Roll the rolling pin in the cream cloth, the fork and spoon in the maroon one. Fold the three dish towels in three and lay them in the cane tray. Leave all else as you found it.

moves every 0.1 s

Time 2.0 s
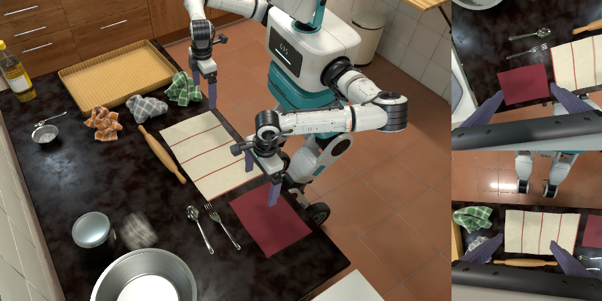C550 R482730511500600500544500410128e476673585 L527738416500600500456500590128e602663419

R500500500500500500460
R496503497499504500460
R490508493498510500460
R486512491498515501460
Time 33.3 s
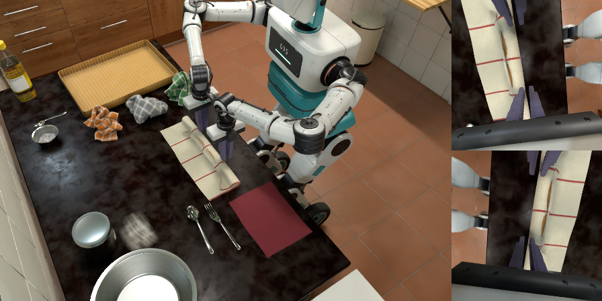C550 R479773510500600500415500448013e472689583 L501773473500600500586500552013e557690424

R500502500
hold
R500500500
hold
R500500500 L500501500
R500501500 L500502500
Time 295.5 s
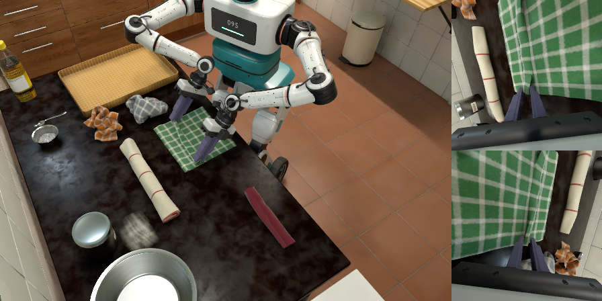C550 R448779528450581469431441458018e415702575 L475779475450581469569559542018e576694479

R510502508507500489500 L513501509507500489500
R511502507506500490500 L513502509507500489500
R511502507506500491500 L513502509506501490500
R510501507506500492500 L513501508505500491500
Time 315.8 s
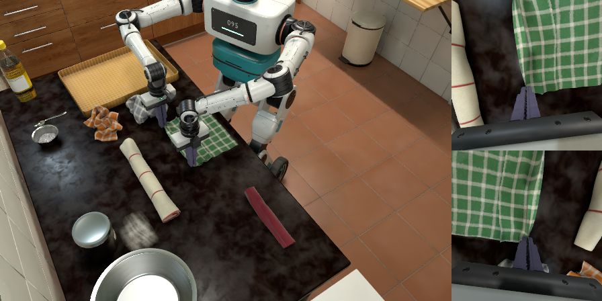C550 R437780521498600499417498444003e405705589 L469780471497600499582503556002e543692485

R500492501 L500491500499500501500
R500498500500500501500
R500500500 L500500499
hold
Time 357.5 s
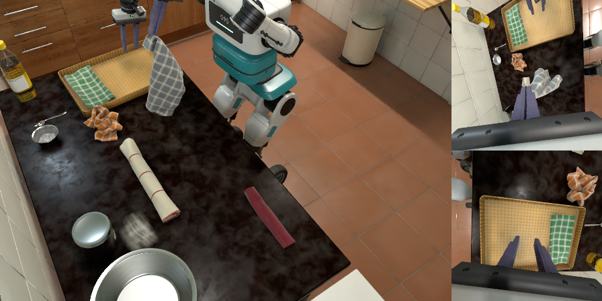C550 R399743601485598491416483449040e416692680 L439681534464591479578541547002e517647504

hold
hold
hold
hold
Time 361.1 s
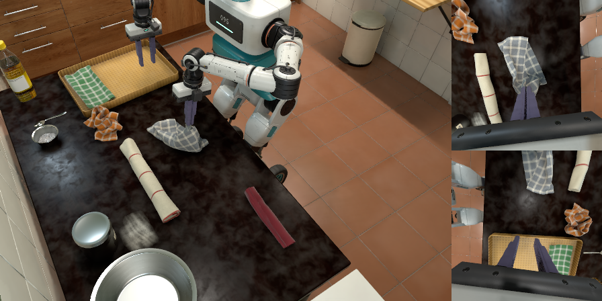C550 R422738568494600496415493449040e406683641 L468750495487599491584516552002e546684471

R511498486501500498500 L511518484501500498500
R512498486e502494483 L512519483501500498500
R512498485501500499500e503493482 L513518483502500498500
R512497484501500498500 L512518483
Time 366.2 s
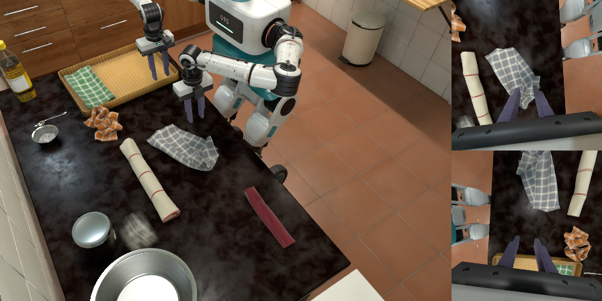C550 R439736545500600500414500449040e412679614 L475746497500600500585500552035e546682472

L513526508
L512526507e506508498
L510527507e506507498
L509527506
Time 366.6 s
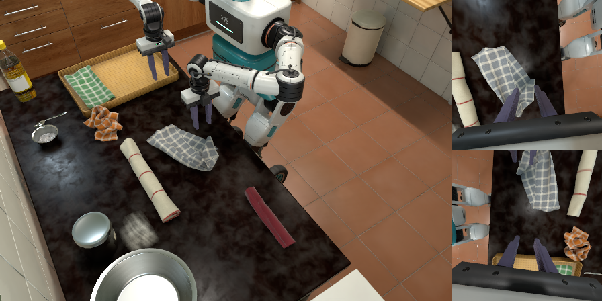C550 R439736545500600500414500449040e412679614 L480758500500600500586500552042e549686471

L509527505
L508527504
L507527503
L505528503
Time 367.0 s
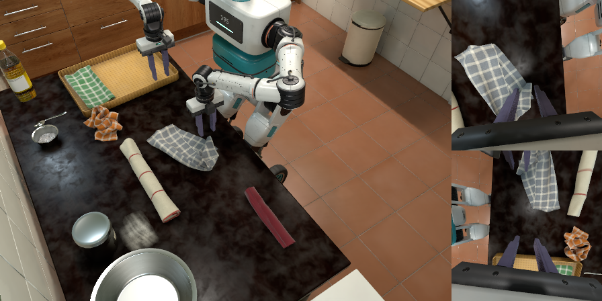C550 R439736545500600500414500449040e412679614 L483770502500600500586500552042e551691470

L502529502
L501527500
L500516500
L500505500
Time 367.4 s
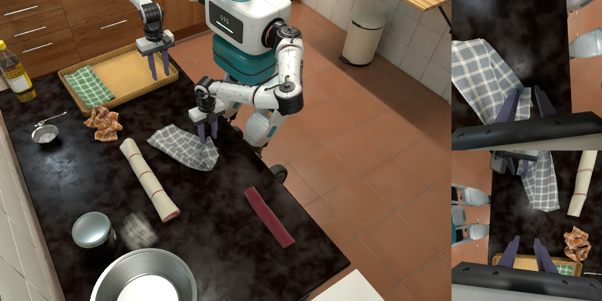C550 R439736545500600500414500449040e412679614 L484781502500600500586500552042e550696469

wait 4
L500499500
hold
hold
hold
L500500500500500500460
L500500500500500500460
L500500500500500500460
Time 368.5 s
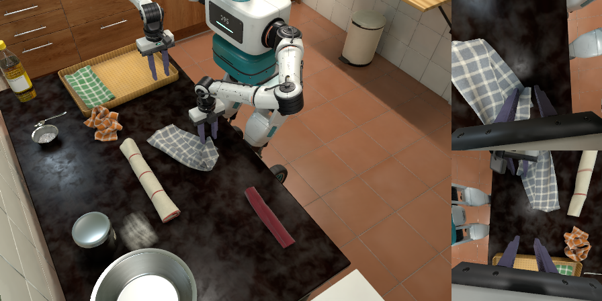C550 R439736545500600500414500449040e412679614 L484780502500600500586500552042e550696469

hold
hold
L500500500500500500490
L500500500500500500495
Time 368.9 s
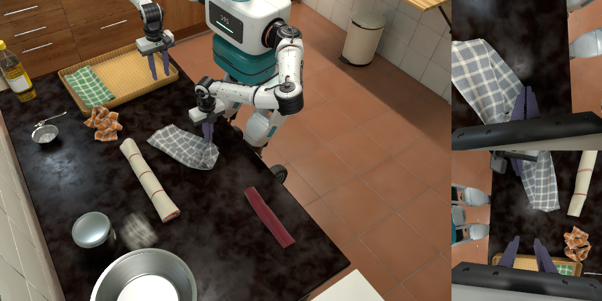C550 R439736545500600500414500449040e412679614 L484780502500600500586500552002e550696469

hold
hold
hold
hold
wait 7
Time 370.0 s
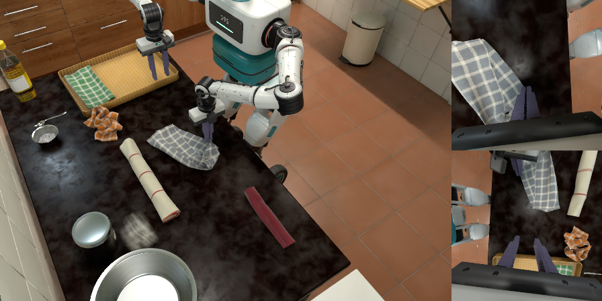C550 R439736545500600500414500449040e412679614 L484780502500600500586500552002e550696469

L499482497498500502500e505489500
L498464494497500504500e511483500
L497458493497500505500e512483501
L496459493497500505500e513482501
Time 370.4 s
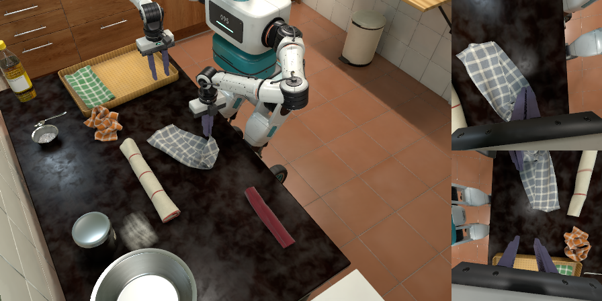C550 R439736545500600500414500448040e412679614 L483768500495600497585506552002e554690470

L496459494497500505500
L495459495497500505500
L494459494497500504500
L493459494497500504500
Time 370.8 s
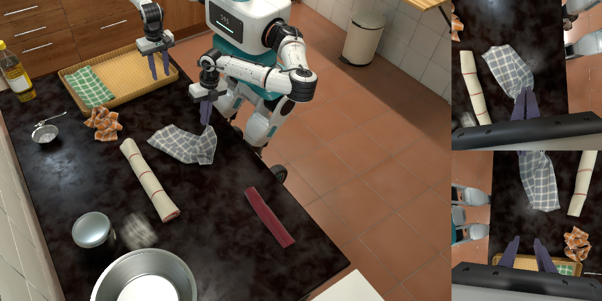C550 R439736545500600500414500449040e412679614 L481752498488599493585514551002e558684470

L492459495497500504500
L491460495498500504500e500483504
L491460494498500504500
L491459494497500504500
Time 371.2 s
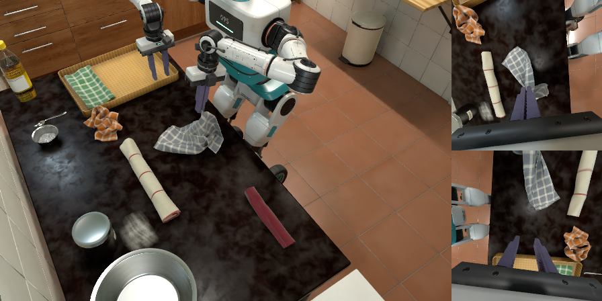C550 R439736545500600500414500449040e412679614 L477732495481597489583522550002e558677472

L491459495497500504500
L491459495497500504500
L492459495497500504500
L492460496497500505500e498483507
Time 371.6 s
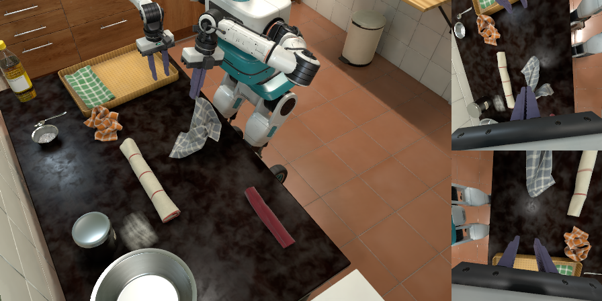C550 R439736545500600500414500449040e412679614 L474713493475596485582529549002e556671474

L493460498497500505500e499482508
L493459499496500505500e497483508
L492458500496500506500e496483508
L492458501496500506500
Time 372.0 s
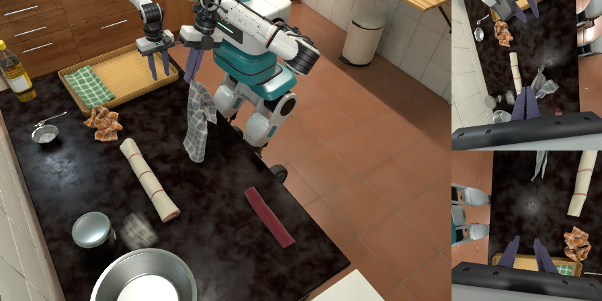C550 R439736545500600500414500449040e412679614 L470695492467592480579538548002e555663478

L493459502497500506500
L492459503497500505500
L492458503496500505500
L493461504496499505500
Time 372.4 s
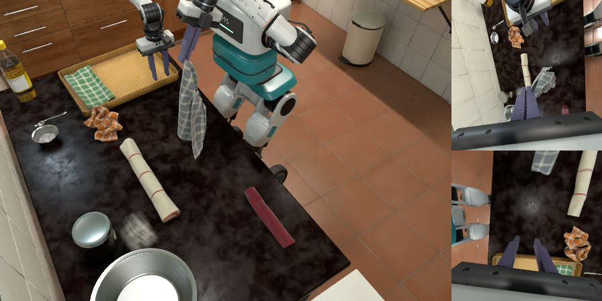C550 R439736545500600500414500449040e412679614 L468679493461589477577545546002e552656482

L496476503498500504500e499488508
L499492501499500502500
hold
L500501499
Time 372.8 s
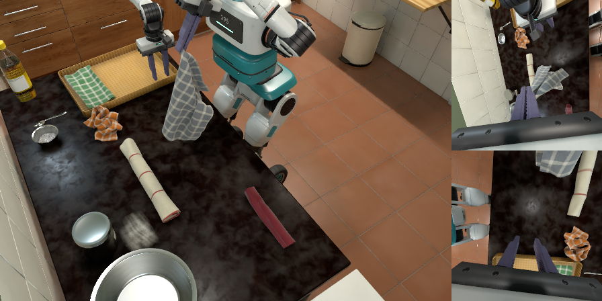C550 R439736545500600500414500448040e412679614 L466670494457587474574550545002e552653484

hold
hold
hold
L500501499
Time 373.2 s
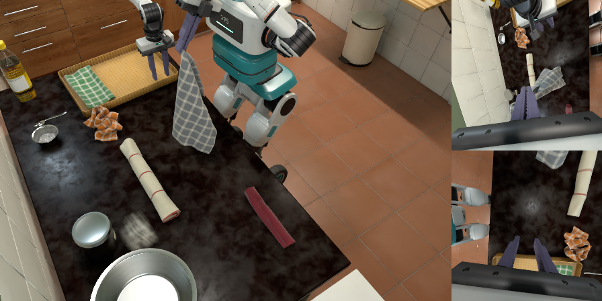C550 R439736545500600500414500449040e412679614 L466671494457587474574550545002e552653484

hold
L500500500
hold
hold
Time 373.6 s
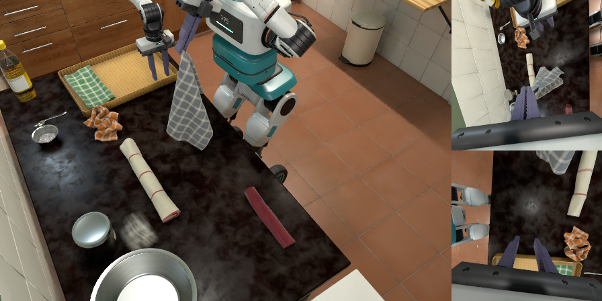C550 R439736545500600500414500449040e412679614 L466671494457587474574550545002e552653484

hold
hold
hold
hold
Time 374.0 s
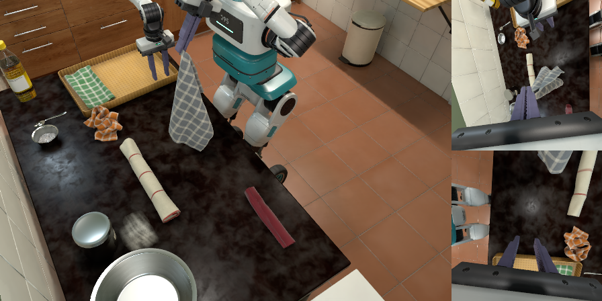C550 R439736545500600500414500449040e412679614 L466671494457587474574550545002e552653484

hold
hold
hold
hold
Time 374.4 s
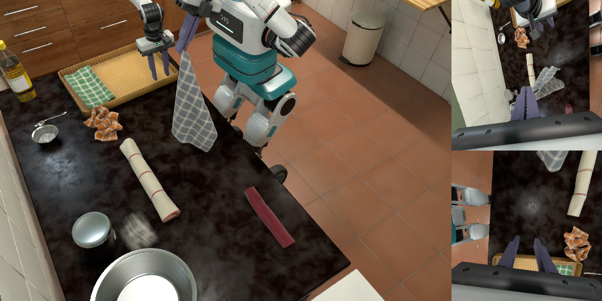C550 R439736545500600500414500449040e412679614 L466671494457587474574550545002e552653484

hold
hold
hold
hold
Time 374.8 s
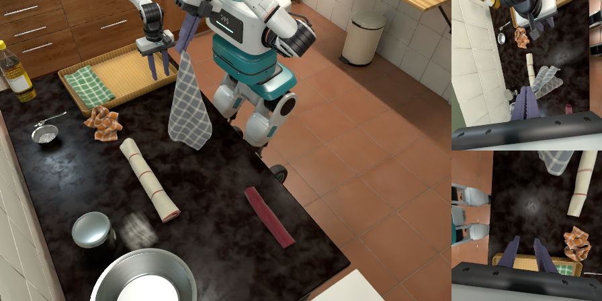C550 R439736545500600500414500449040e412679614 L466671494457587474574550545002e552653484

hold
hold
hold
hold
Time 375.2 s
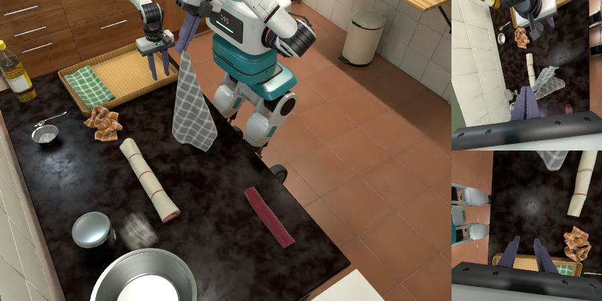C550 R439736545500600500414500449040e412679614 L466671494457587474574550545002e552653484

hold
hold
hold
hold
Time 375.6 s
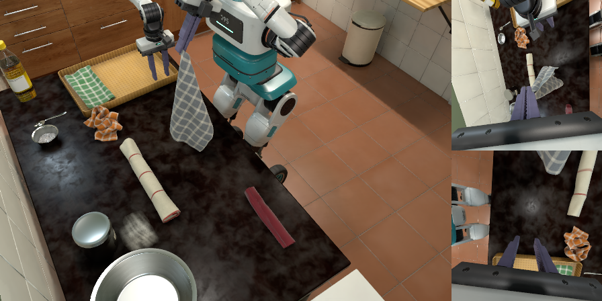C550 R439736545500600500414500449040e412679614 L466671494457587474574550545002e552653484

hold
hold
hold
hold
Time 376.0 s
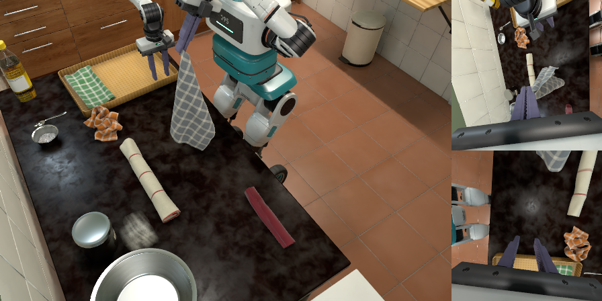C550 R439736545500600500414500449040e412679614 L466671494457587474574550545002e552653484

hold
hold
hold
hold
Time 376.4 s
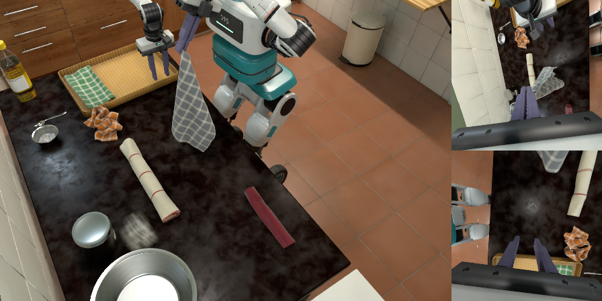C550 R439736545500600500414500449040e412679614 L466671494457587474574550545002e552653484

hold
hold
hold
hold
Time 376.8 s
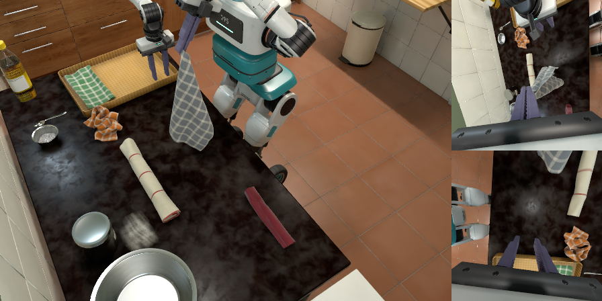C550 R439736545500600500414500449040e412679614 L466671494457587474574550545002e552653484

hold
hold
hold
hold
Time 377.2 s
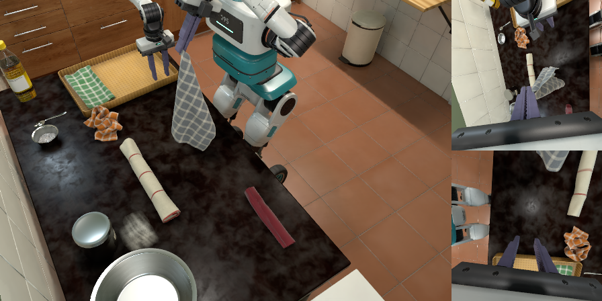C550 R439736545500600500414500449040e412679614 L466671494457587474574550545002e552653484

hold
hold
hold
hold
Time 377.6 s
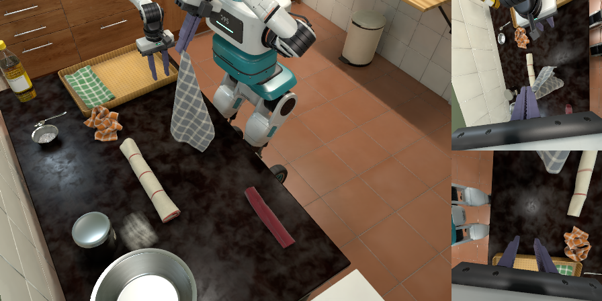C550 R439736545500600500414500449040e412679614 L466671494457587474574550545002e552653484

hold
hold
hold
hold
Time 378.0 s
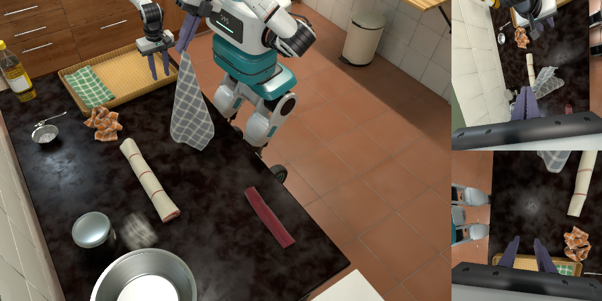C550 R439736545500600500414500449040e412679614 L466671494457587474574550545002e552653484

hold
hold
hold
hold
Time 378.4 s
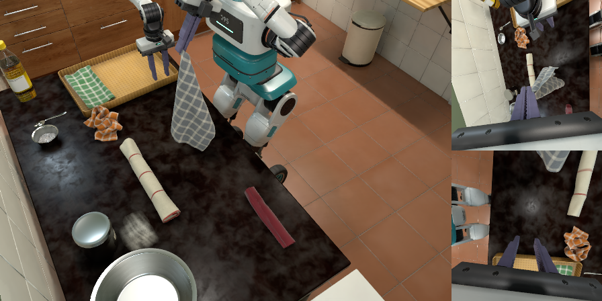C550 R439736545500600500414500449040e412679614 L466671494457587474574550545002e552653484

hold
hold
hold
R509497497494504499510
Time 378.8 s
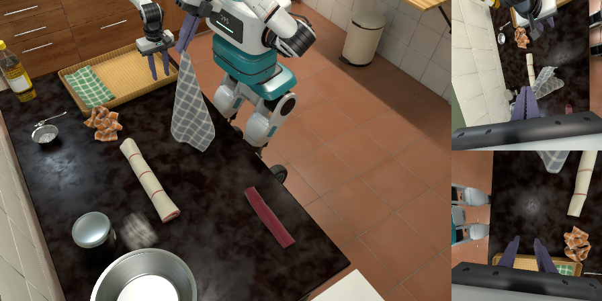C550 R439736545500600499414500449040e412679614 L466671494457587474574550545002e552653484

R517494493489508499500
R519492492487510498500
R519492492487511498500
R519492493487511498500
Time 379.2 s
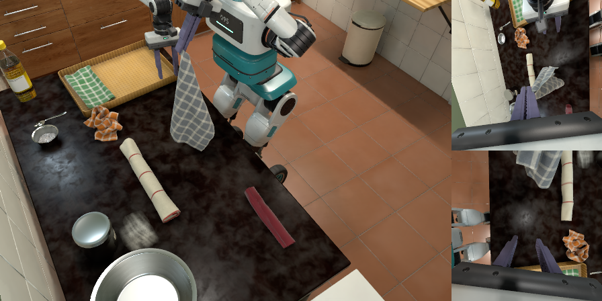C550 R447732541500598479407493464050e410678619 L466671494457587474574550545002e552653484

R519492492487510498500
R519492492488510498500
R519492493488510498500
R519492493487510498500
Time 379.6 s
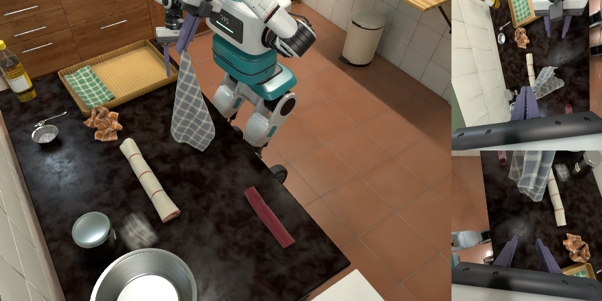C550 R456729538498592461402490481050e410677621 L466671494457587474574550545002e552653484

R518491493487510498500
R518491492487511499500
R518492492487511499500e505489495
R518492493487510498500
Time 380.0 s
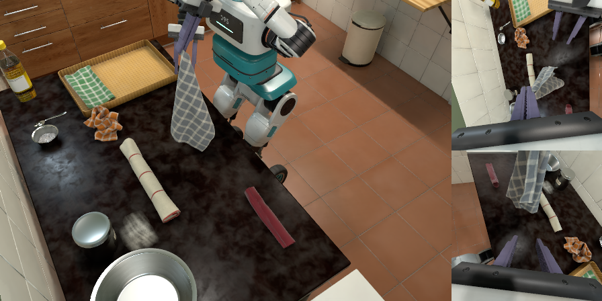C550 R464725534491583444401489499050e411674620 L466671494457587474574550545002e552653484

R517491494488510498500
R518491494488510498500
R518491493487510498500
R517491494487511498500
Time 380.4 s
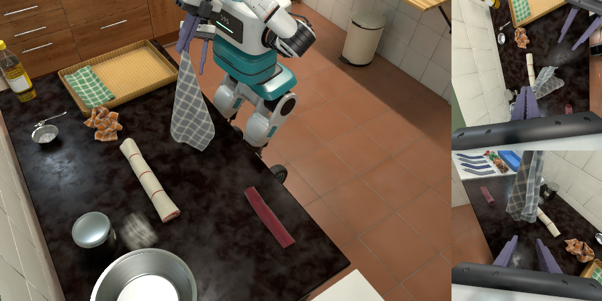C550 R471721531484571431402493516050e415670614 L466671494457587474574550545002e552653484

R515491495489510498500
R509494497493505499500
hold
R500501500
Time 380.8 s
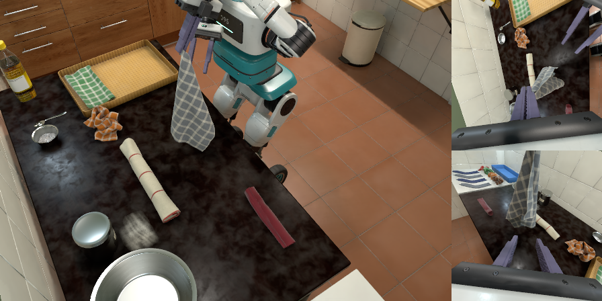C550 R475719530479565427403496523050e419667608 L466671494457587474574550545002e552653484

hold
hold
hold
hold
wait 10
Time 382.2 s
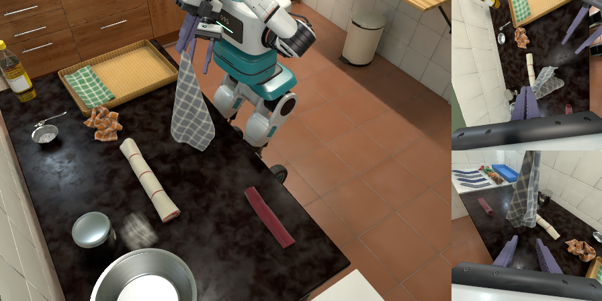C550 R475719530480565427403496523050e419667608 L466671494457587474574550545002e552653484

R499500491500501500500
R498500482499502499500
R497500478
R497500478499501499500
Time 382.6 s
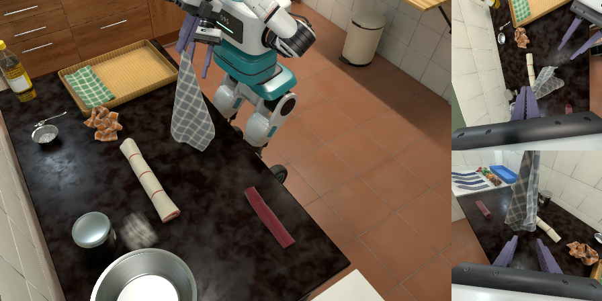C550 R474719523479565427403497525050e420668605 L466671494457587474574550545002e552653484

R497500479499501498500
R496500480499501498500
R496500480499501499500e504501493
R496500479499501499500
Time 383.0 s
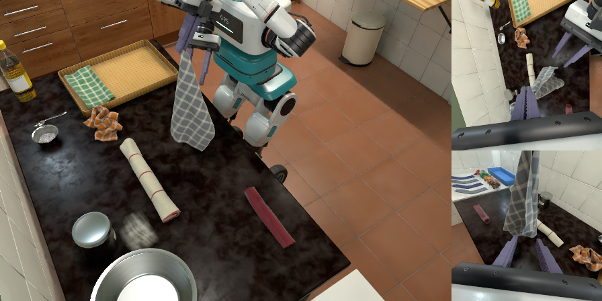C550 R472719514479564426404499527050e421670602 L466671494457587474574550545002e552653484

R496501479
R495503480
R494504481
R495505482
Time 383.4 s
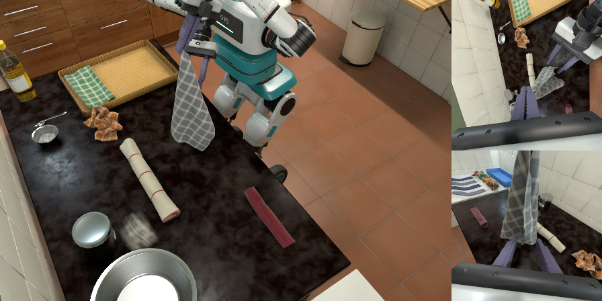C550 R470720506479564426404500527050e422672598 L466671494457587474574550545002e552653484

R497503489
hold
R500500500
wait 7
R500500500500500500460
R500500500500500500460
